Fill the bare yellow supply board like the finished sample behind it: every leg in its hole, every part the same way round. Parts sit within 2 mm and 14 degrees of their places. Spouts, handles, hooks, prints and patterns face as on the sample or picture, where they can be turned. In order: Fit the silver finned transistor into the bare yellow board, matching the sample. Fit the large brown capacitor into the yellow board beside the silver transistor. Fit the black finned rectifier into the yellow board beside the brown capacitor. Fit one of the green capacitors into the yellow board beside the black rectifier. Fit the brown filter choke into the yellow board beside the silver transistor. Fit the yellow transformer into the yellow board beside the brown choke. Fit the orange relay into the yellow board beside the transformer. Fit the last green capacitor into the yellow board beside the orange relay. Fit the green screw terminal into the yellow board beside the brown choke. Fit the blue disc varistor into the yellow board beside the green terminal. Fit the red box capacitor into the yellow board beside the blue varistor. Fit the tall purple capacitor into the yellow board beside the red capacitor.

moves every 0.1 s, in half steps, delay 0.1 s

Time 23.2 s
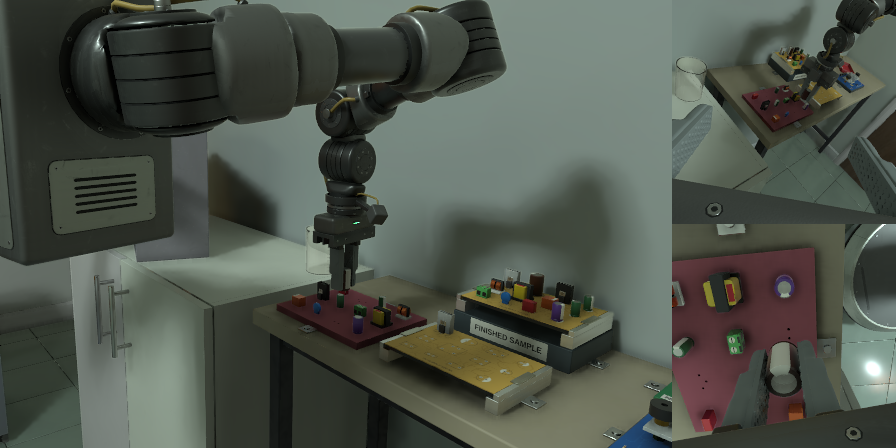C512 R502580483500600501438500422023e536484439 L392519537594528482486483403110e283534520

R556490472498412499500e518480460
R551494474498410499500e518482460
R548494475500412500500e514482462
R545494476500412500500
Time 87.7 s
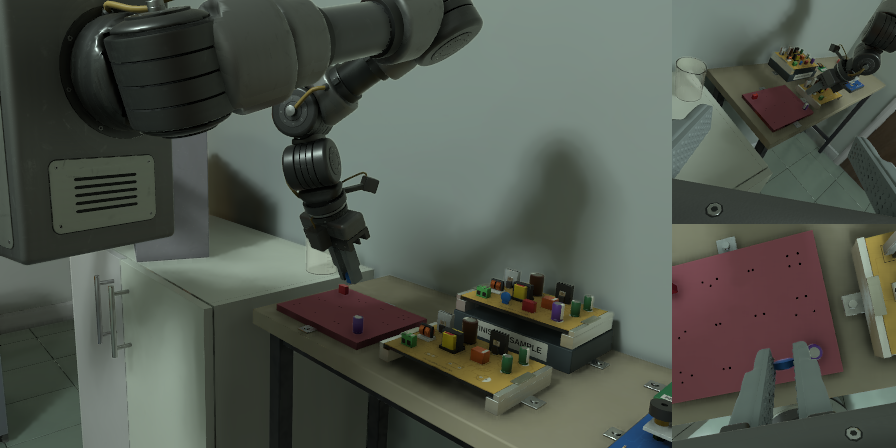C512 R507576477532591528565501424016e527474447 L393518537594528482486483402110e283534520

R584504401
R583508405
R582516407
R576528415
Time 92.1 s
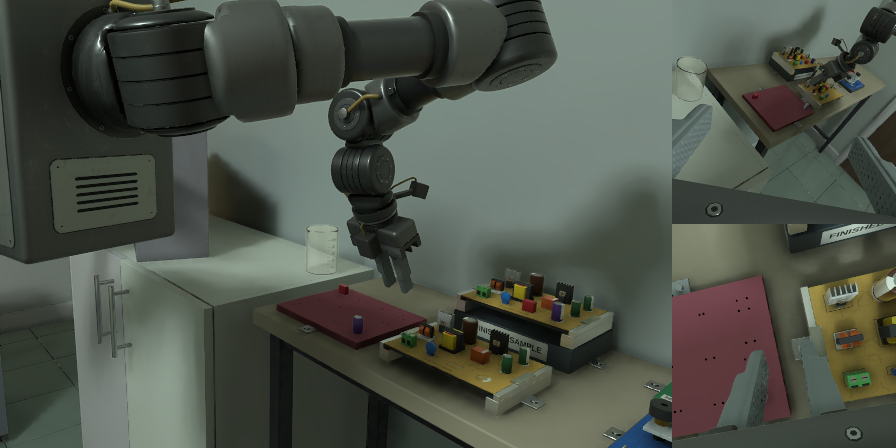C512 R523576476533590528564500424027e544483422 L393519537594528482486483403110e283534520

R451500623e435498609
R450504625e433508601
R449510626501500498500e429518594
R452518621e426524586
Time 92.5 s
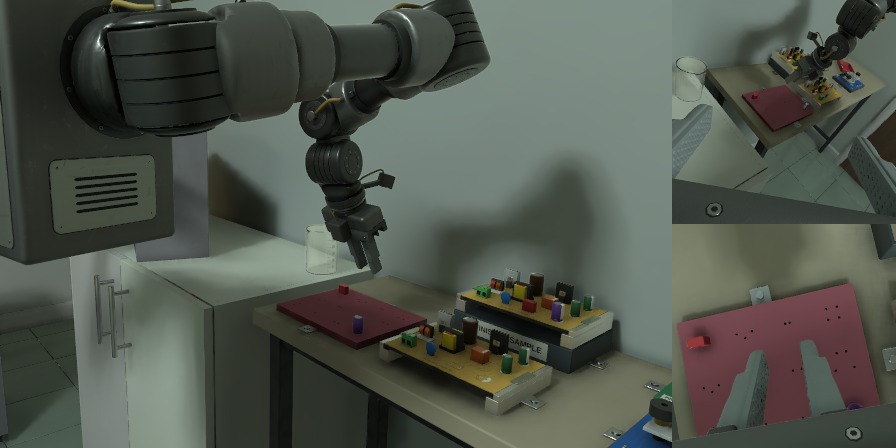C512 R513577501533590527564500423027e531483446 L393518537594528482486483402110e283534520

R456528612e426532577
R464538596e432540565
R478552558e455546540
R494560521e480544519
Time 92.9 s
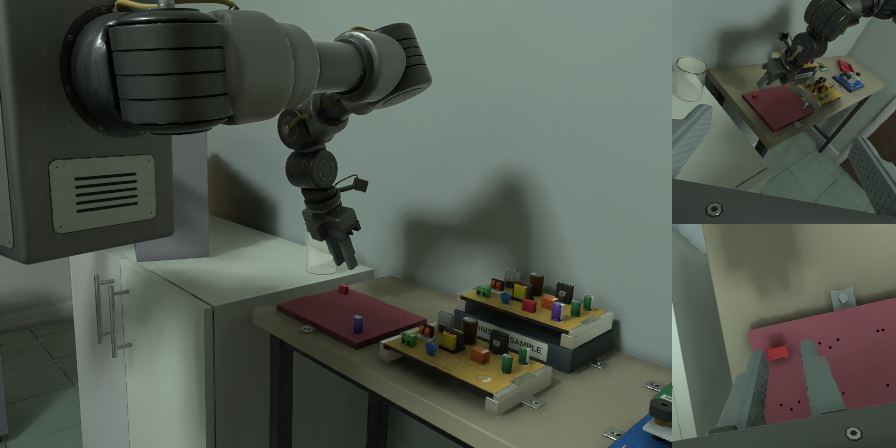C512 R504583523533590527564499423027e515489462 L392519537594528482486483402110e283534520

R504554502e496538504
R504542497
R502530496
R500522500
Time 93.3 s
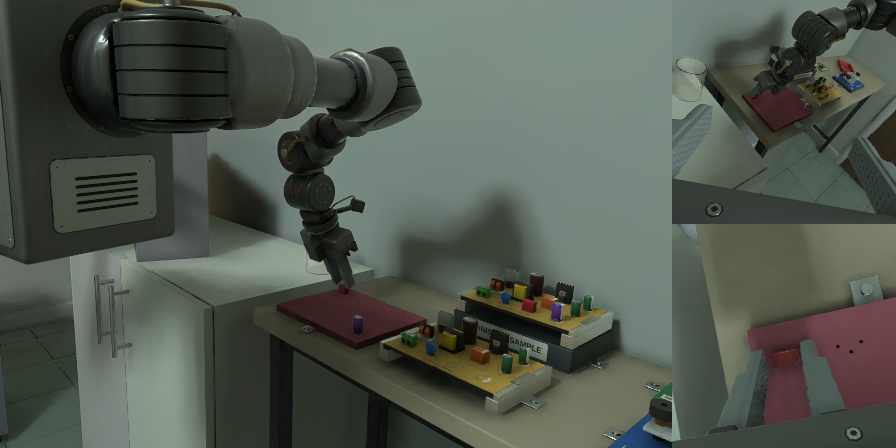C512 R503593524534590528564499423027e512497465 L393518537594528482486483402110e283534520

R500512500
hold
hold
hold
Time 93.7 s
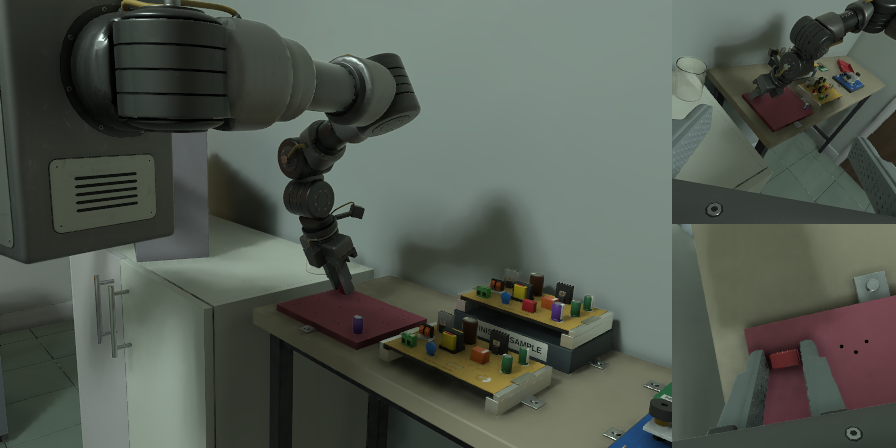C512 R503596524534590528564500423027e512500465 L392519537594528482486483402110e283534519

hold
R500500500500500500488
hold
hold
hold
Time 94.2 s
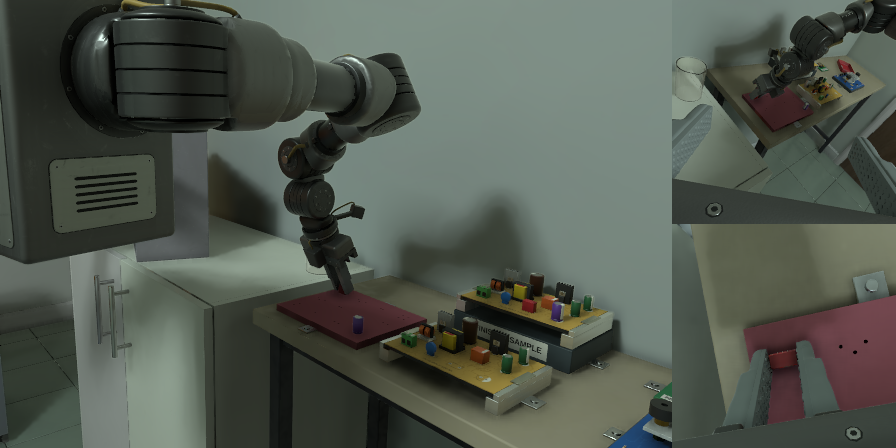C512 R503596524534590528564500423020e512500465 L392519537594528482486483402110e283534519

hold
hold
R500482500
R500460500
R500434500
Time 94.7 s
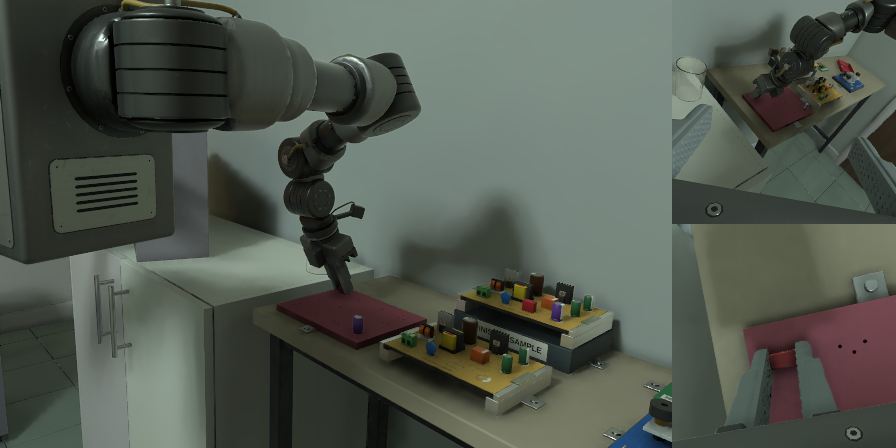C512 R503595524534590528564500423020e512499465 L393519537594528482486483402110e283534520

R501420494
R518422460
R534436421
R549458392e573454424
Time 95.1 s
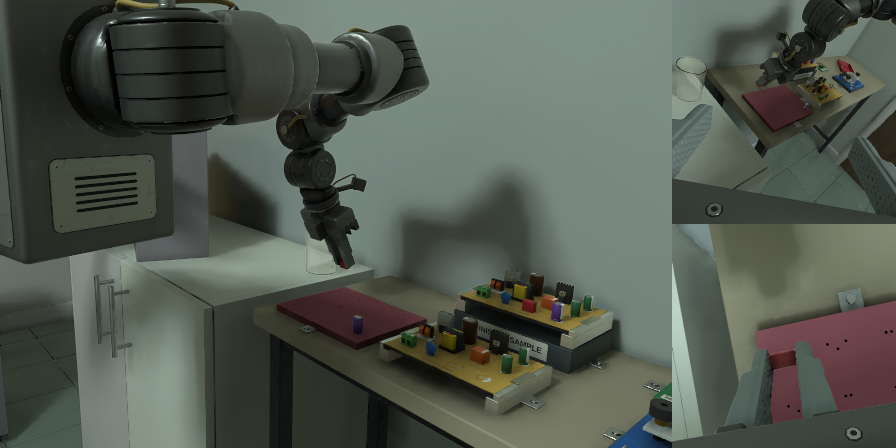C512 R504580522534590528564500423020e516489462 L392519537594528481486483403110e283534519

R555476380500500500500e573462416
R555488375e572476408
R553492374
R552496376
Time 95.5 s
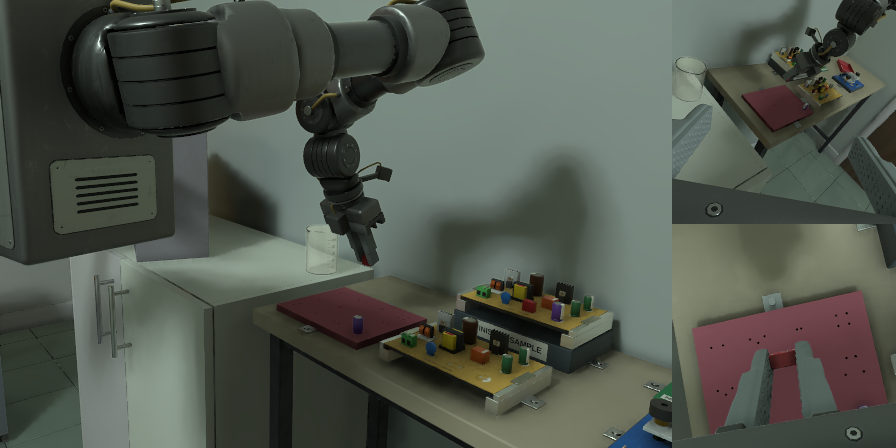C512 R515573498534590529565500424020e531481445 L393518537594528481486483403110e283534520

R554500377
R556504374
R555506375
R553510374e541514353
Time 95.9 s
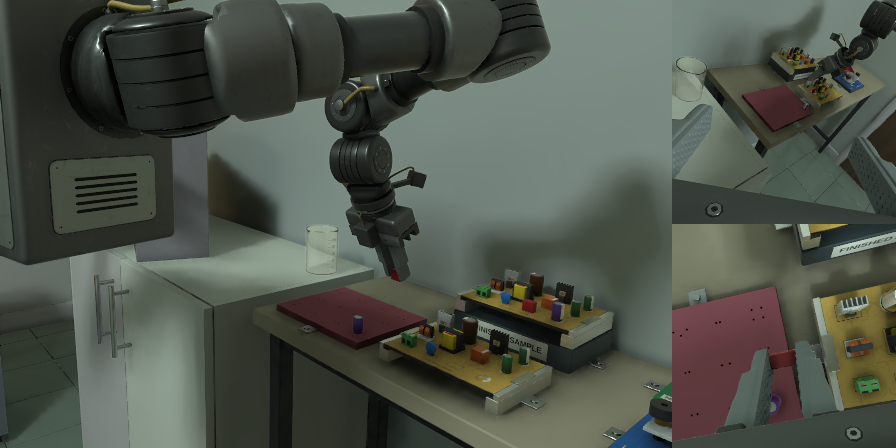C512 R526573473534590529565500424020e544481421 L392519537594528481486483403110e283534520

R551514378
R549522382
R546530393
R534548423
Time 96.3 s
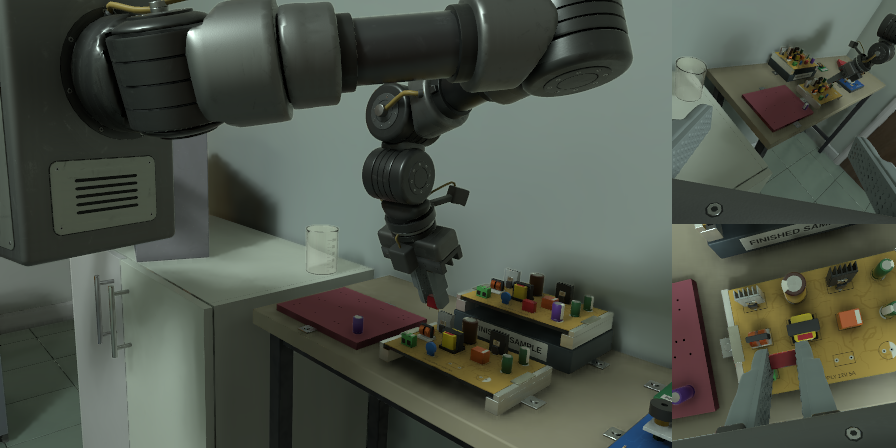C512 R536576448534590528565500424020e551487389 L392519537594528481486483403110e283534520

R519562458
R507556486
R501542498
R499522502
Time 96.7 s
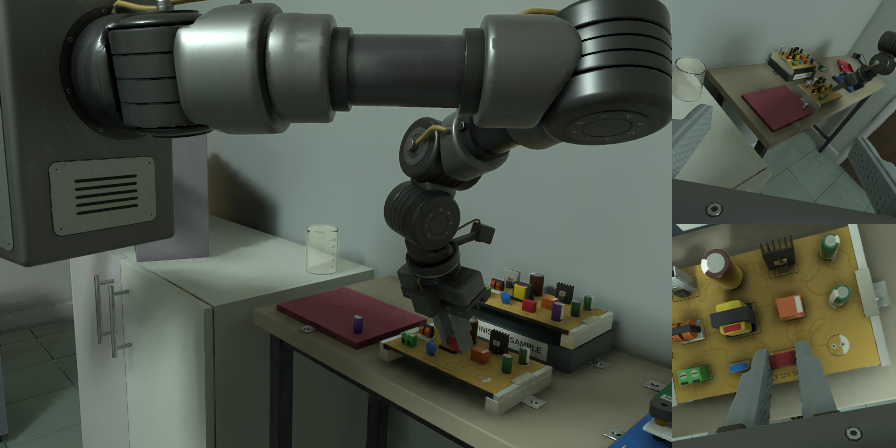C512 R541587437534590528564500423020e550496372 L393518536594528482486483402110e283534520

hold
hold
hold
hold
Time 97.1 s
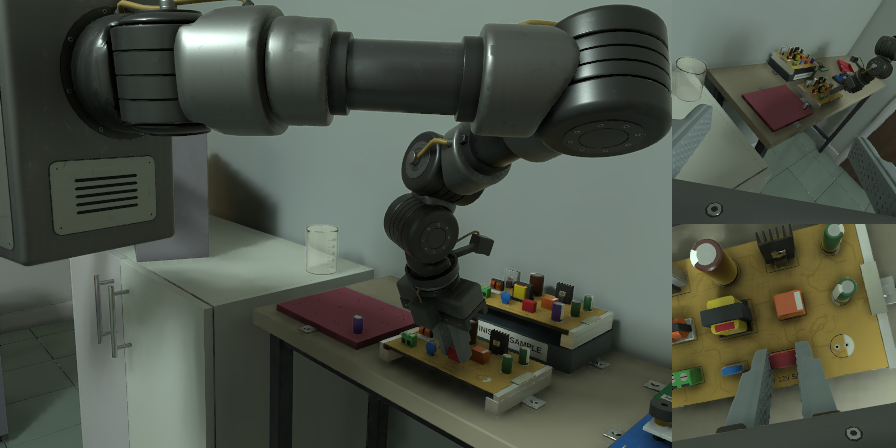C512 R541589437534590528564500424020e550498372 L393518537594528482486483402110e283534520

hold
hold
R499498502
hold
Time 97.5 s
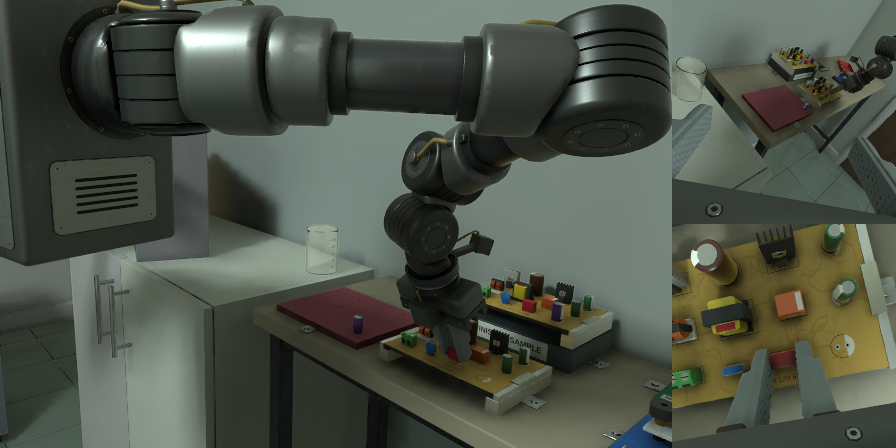C512 R541589437534590528564500423020e550498372 L393519537594528482486483402110e283534520

hold
hold
R500504500
R501506498
R501506498
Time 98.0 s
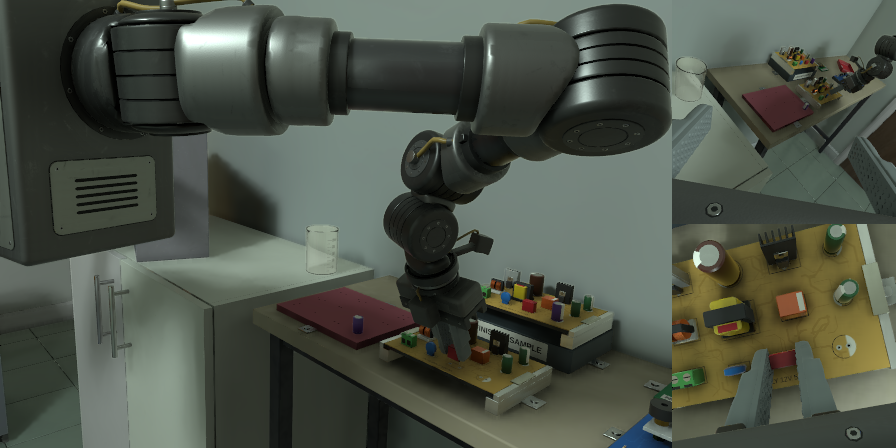C512 R541589437534590528564500423020e550498372 L393519537594528482486483402110e283534520

R500506500
R500508500
R498510499
R500508500
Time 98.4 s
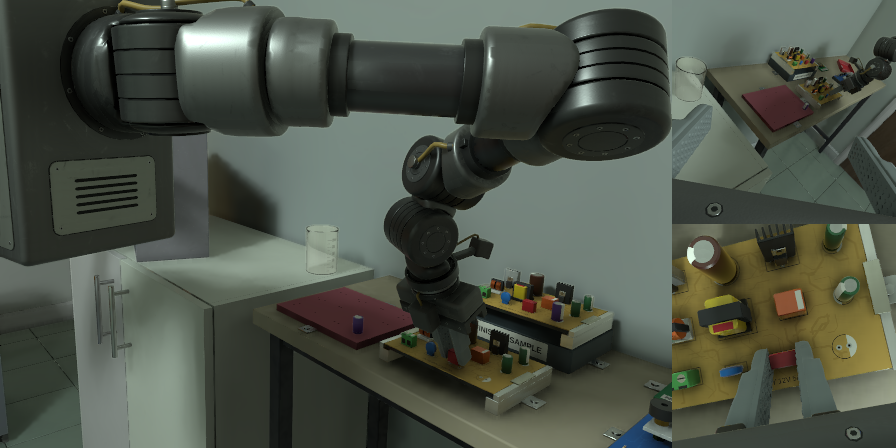C512 R541591437534590528564500423020e550499372 L393518537594528482486483402110e283534520

Re499492506
hold
hold
hold
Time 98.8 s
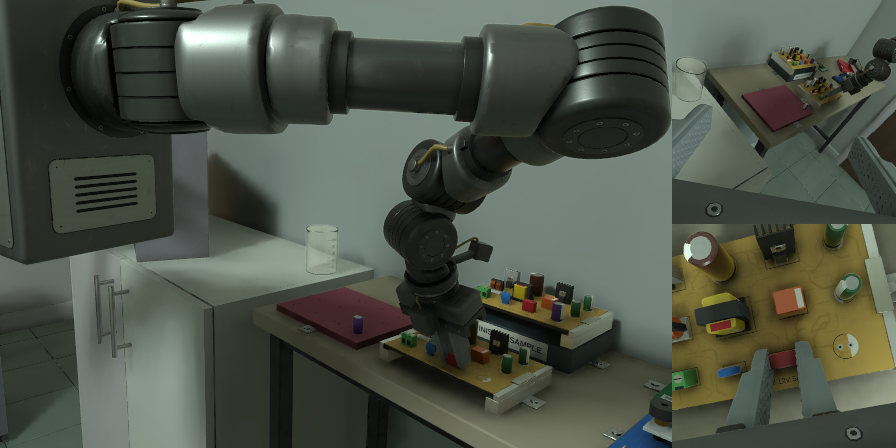C512 R541592437534590528564500424020e550498373 L392518537594528482486483402110e283534520

R500502500499500502510
R500502500499500502507
hold
hold
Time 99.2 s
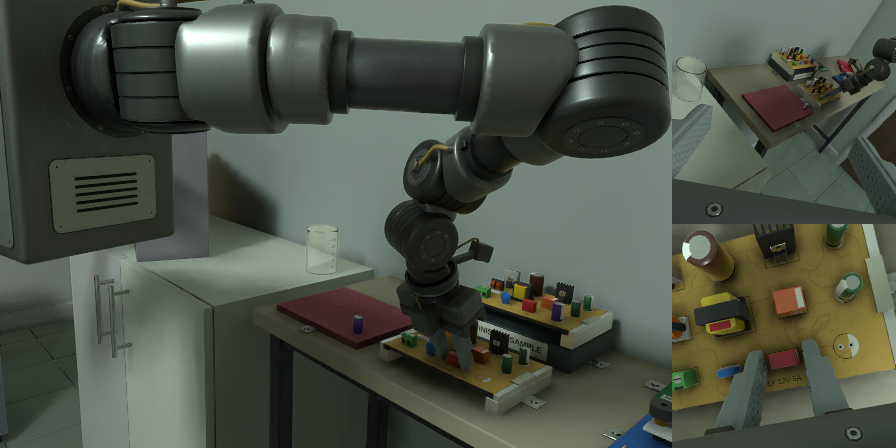C512 R541592437533590528564500424029e550498373 L393519537594528482486483402110e283534519

R500498500
hold
hold
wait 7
R499484497
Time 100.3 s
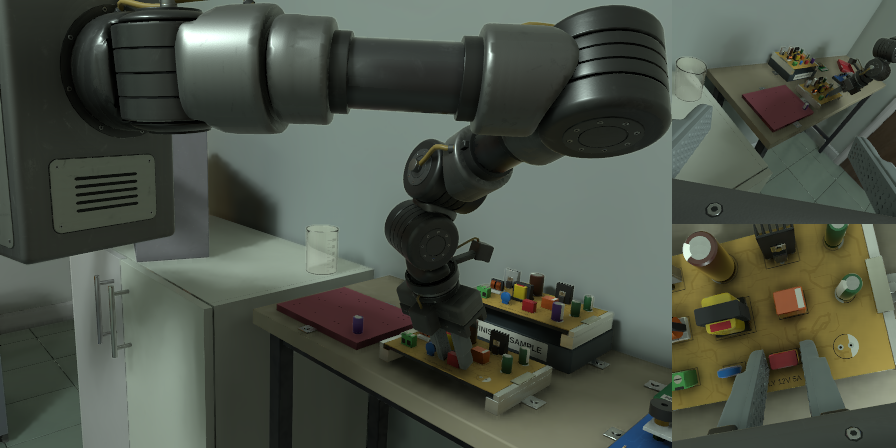C512 R541592437533590528564500424027e550498373 L393519537594528482486483402110e283534520

R497464501
R487448513496500503500
R473442531495500506500
R451452558488500514500
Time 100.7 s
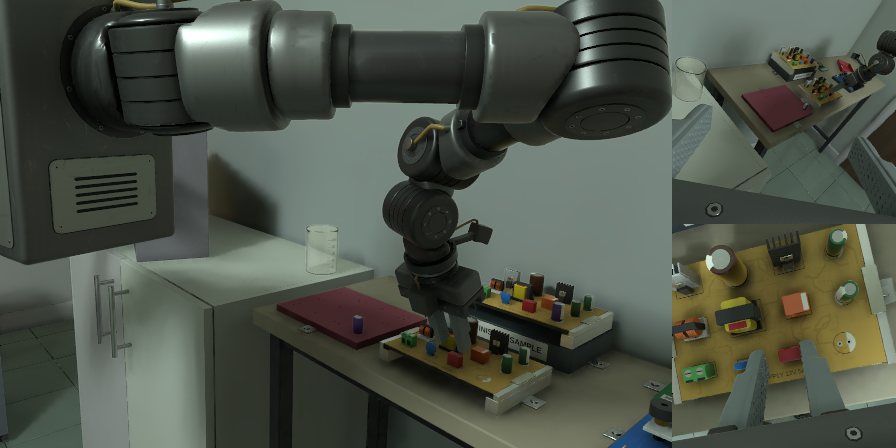C512 R540586438532591527564500424027e550495374 L393518536594528482486483402110e283534520

R429470581481500520500
R416486594476500526500
R414496598475500528500e473468654
R416506594478500527500e465484639
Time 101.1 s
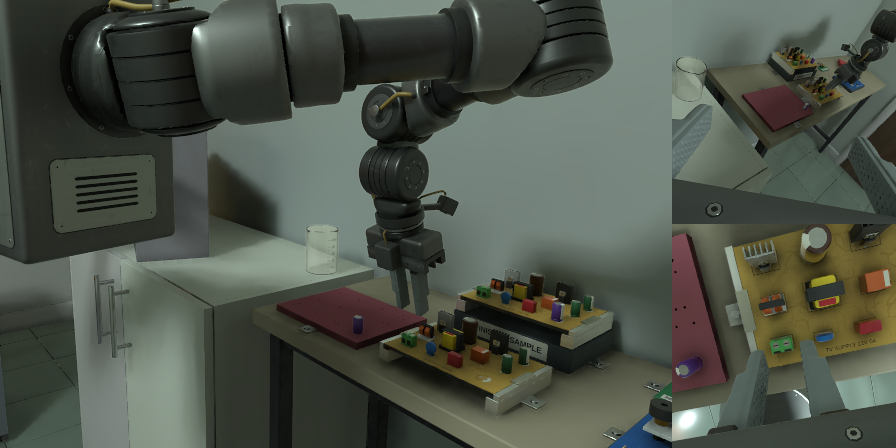C512 R525579455518597515564500424027e550485401 L393519537594528482486483402110e283534519

R419514587479500525500e461502624
R433530572483500521500e464522600
R452544552490500515500e472534571
R476552526496500507500
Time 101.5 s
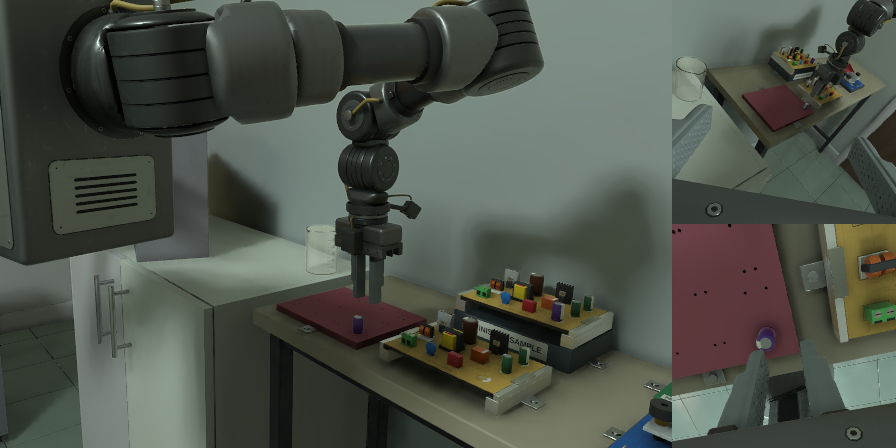C512 R510583472502600501564499424027e542485427 L392519537594528482486483402110e283534520

R494552508
R501546498
R502538496
R501528498
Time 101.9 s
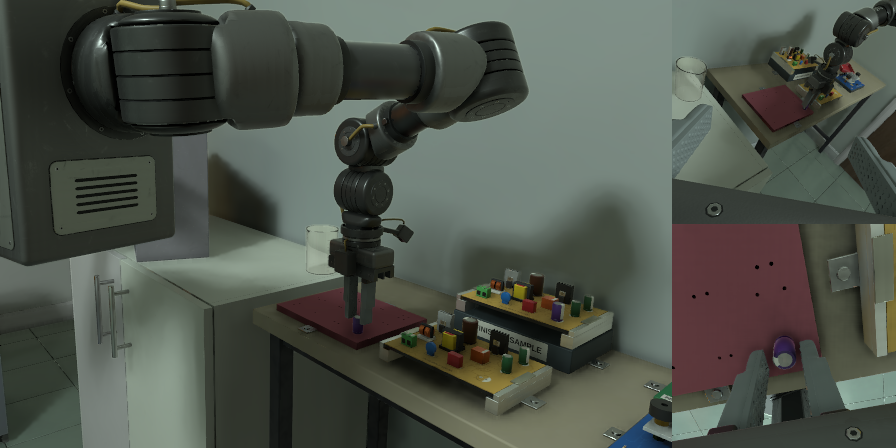C512 R508593474500600500564500424027e540493433 L393518537594528482486483402110e283534520

R500520500
R500510500
hold
hold
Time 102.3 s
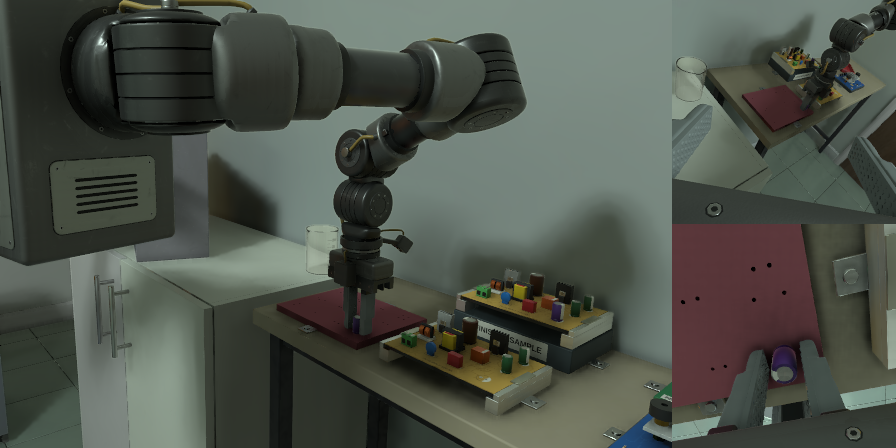C512 R508597474500600500564500424027e540496433 L392519537594528482486483402110e283534520

hold
hold
R500500500500500500485
hold
R500500500
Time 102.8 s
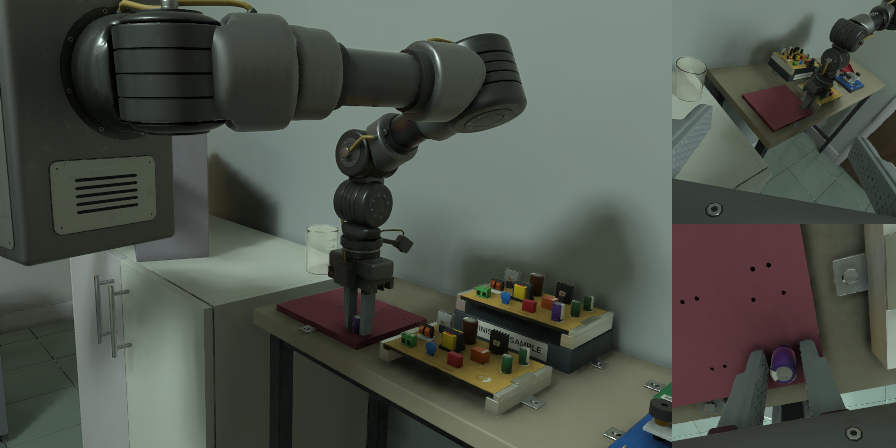C512 R508597474500600500564500424024e540496433 L392519537594528482486483402110e283534520

hold
hold
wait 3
R500482500
R500460500
